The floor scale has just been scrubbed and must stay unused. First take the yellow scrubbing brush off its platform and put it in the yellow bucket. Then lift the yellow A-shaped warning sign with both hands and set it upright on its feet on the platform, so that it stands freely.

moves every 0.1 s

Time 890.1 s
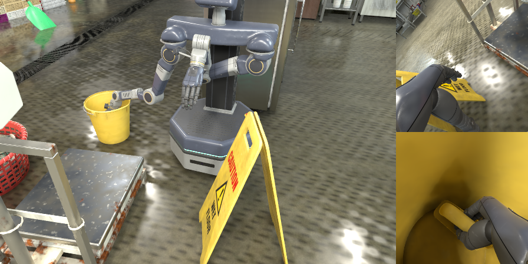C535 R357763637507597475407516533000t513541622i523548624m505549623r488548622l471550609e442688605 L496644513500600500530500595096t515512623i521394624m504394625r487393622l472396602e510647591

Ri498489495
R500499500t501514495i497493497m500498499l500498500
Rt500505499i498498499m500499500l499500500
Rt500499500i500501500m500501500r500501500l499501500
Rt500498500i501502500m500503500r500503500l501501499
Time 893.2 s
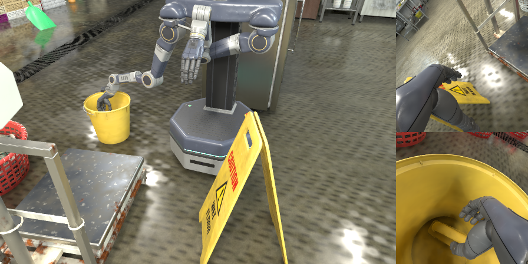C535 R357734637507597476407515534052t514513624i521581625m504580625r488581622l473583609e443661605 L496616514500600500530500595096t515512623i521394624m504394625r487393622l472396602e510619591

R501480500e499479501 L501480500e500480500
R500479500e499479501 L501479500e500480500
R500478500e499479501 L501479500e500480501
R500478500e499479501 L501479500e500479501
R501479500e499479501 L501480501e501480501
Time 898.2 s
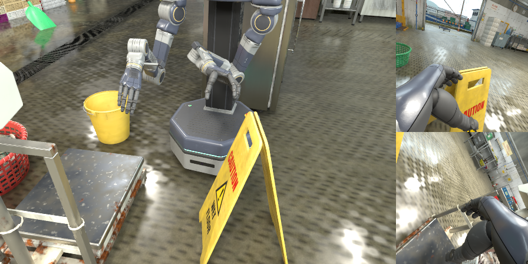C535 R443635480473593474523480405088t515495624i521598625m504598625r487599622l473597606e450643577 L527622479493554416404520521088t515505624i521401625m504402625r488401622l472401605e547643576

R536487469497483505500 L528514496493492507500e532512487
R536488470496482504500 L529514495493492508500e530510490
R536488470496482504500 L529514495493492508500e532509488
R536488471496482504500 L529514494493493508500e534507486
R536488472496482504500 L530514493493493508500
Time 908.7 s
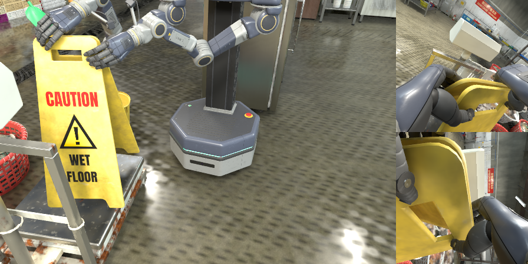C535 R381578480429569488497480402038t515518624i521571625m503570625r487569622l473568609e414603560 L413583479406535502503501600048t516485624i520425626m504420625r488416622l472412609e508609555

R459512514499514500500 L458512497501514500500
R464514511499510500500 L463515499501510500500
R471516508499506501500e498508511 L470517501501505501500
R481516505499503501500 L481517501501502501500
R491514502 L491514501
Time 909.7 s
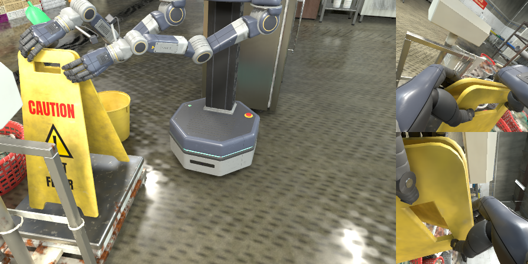C535 R364589484428569497484479403038t515518624i521571625m503570625r487569622l473568609e414609566 L396595478407534515516500599048t516485624i520425626m504420626r488416622l472412609e506601544

hold
hold
R502496501 L503497501
R503496501 L504497501t503470493m500509498l500502501
hold
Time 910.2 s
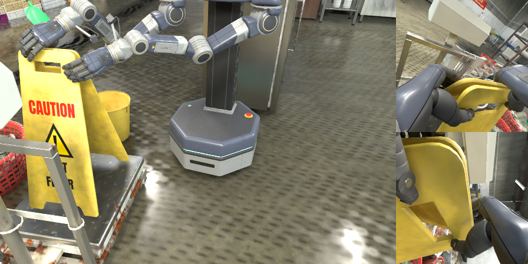C535 R364588484428569497484479403037t515518624i521571625m503570625r488569621l473568609e414609566 L396594478407534515516500599048t516485624i520425626m503420625r488416622l472412609e506601544

hold
L502498500
Li501515497l500501500
R501498500 L502498500
R501500500 L502501501
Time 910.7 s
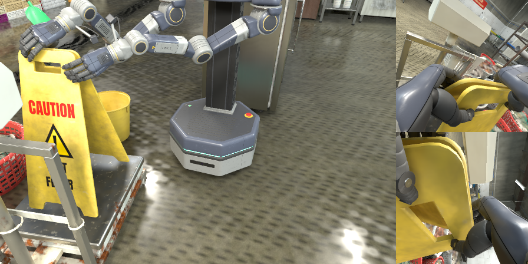C535 R364589484428569497484479403037t515518624i521571625m503570625r488569621l473568609e414609566 L396594478407534515516500599048t516485624i522425626m503420625r488415622l472412609e507601544

R501503501 L502503501
R501503501 L502504501
R501503501 L502504501
R502504501 L503504501
R501497501 L502497501
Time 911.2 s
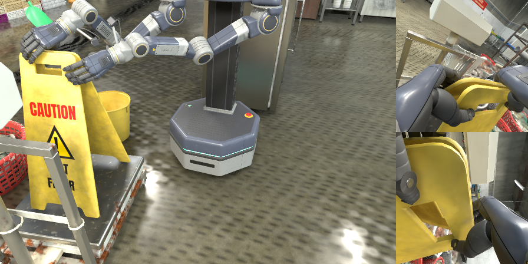C535 R364591484428569497484479404038t514518624i521571625m503571625r488570621l473568609e414611567 L397596478407534515516500599048t516485624i522425626m503420625r488415622l472412609e507602544

Rr500495499
hold
hold
hold
Li499515497l501502500
R501497501500500500500t502516497i500492498m500496499r500497499 Lt501484498i499508499m500505500r500502500l500501500
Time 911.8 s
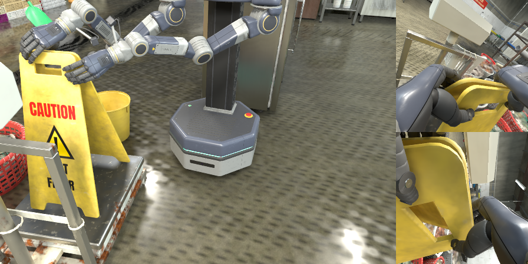C535 R364590484428569497484479403037t515518624i521571625m503571625r487570622l473568609e414610566 L396596478407534515516500599048t516485624i522425626m503420625r488415622l472412609e507602544

R502497501t499500500i500499500m500499500r501500500 Lt501500500i501500500m500501500r500501500l500499500
Rt500499500i500502500m500502500r500502500l500502500 L503498500t500501500i500498500m500498500r500498500l500500501
R503497501t500498500i500503500m500503500r500503500l500503500 L504498500500500500500t501502500i500497500m500497500r500497500l500497500
R503495501t500496500i500504500m500504500r500504500l500505500 L503497501t500504500i500496500m500496500r500495500l500496499
R502490500t500493500i500507500m500508500r500506500l500512500 L502491501t500508500i500491500m500493500r500492500l500493497
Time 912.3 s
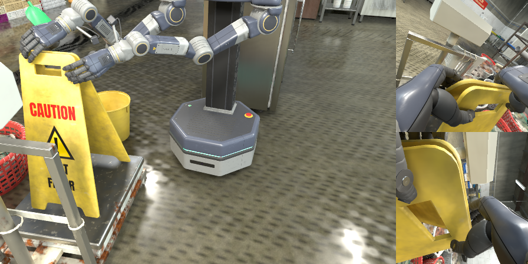C535 R365589484428569497484479403043t515516624i521574625m503574626r488573622l473571609e414610566 L397595478407534515516500599054t516488625i522422626m503417626r487413622l472410609e507602545

R503481500t500487500i500515500m500515500r500514500l500520499 L504482501t499514500i500484500m500485500r500485500l500490495
R506472501t500482500i500521500m501521500r500523500l499524496 L507474500t500516500i499478499m501479499r500483500
R509465503t501480499i500520500m501525499r500523501l499522493 L511468501t500517498i499483499m501483499
R511460505t500483498i500514499m501519499r500518500l499515494 L515463502t500512498l499494497
R515459508 L519462503i500496499l499494497
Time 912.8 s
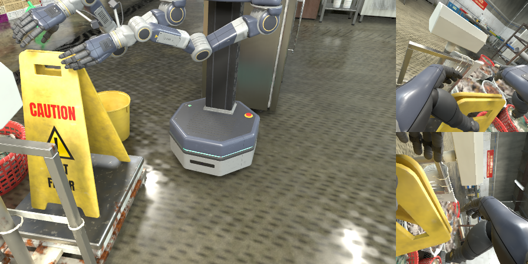C535 R368574485428569497484479403095t515492624i521600625m504603625r488600623l472602604e411600562 L401581478407534515516500599096t516510623i521397625m504394625r487394622l473403606e505598545

R519460511t500496499i500506499r500506499 L523463505i500497499l499494497
R523465516 L527467509l499495497
R526471521 L532473512l499496498
R528479525r500501500e495488504 L536481514
R529486526 L537487515
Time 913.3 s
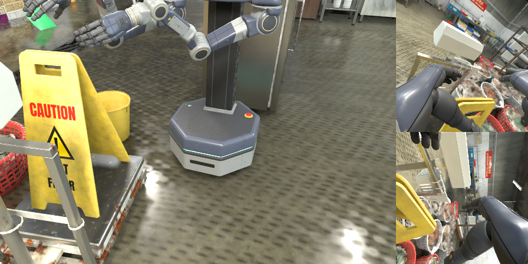C535 R380557494428569497484479403096t515488623i521606624m504607625r488606622l472605602e409590560 L417565484407534515516500599096t515513623i521394624m504394625r487393622l472397603e505600550

R527492524 L533493514
R522495520 L527497512
R514498514 L518499508
R506499506 L508500504
hold
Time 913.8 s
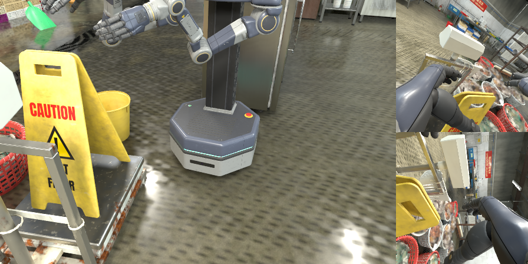C535 R389555504428569497484479403096t515488623i521606624m504607625r488607622l472605602e408589561 L428563489407534515516500599096t515513623i521394624m504394625r487393622l472395602e506605554

hold
hold
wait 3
L500499500
hold
hold
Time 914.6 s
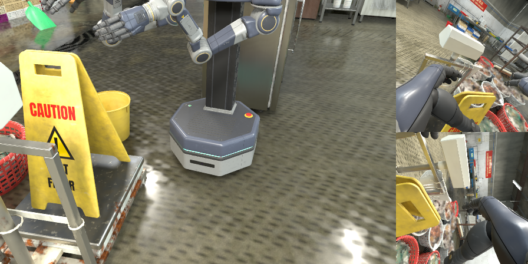C535 R389555503428569497484479403096t515488623i521606624m504607625r488607622l472605602e408589561 L428563489407534515516500599096t515513623i521394624m504394625r487393622l472395602e506604553

hold
hold
hold
hold
hold
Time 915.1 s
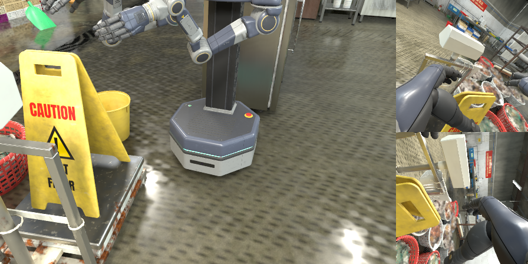C535 R389555503428569497484479403096t515488623i521606624m504607625r488607622l472605602e408589561 L428563489407534515516500599096t515513623i521394624m504394625r487393622l472395602e506604553

hold
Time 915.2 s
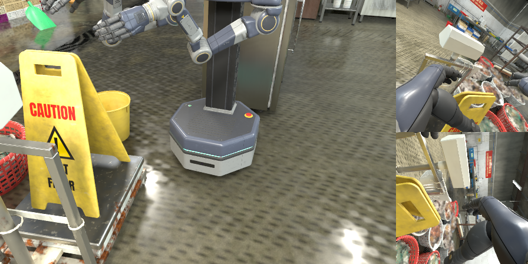C535 R389555503428569497484479403096t515488623i521606624m504607625r488607622l472605602e408589561 L428563489407534515516500599096t515513623i521394624m504394625r487393622l472395602e506604553

hold
hold
hold
hold
hold
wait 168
done
